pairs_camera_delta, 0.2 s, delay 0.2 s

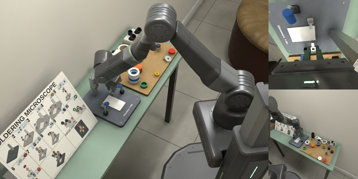R -108 -5 1545, 10 51 85, -87 -37 32, 17. Base. Camera 1236, -1 -64 -77

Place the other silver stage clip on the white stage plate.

position x=+1 y=+6 z=+6 rotation rx=+0.1 ry=-0.1 rz=-0.1 grip=-10 | base forward=+0 left=+0 turn_left=+0.0
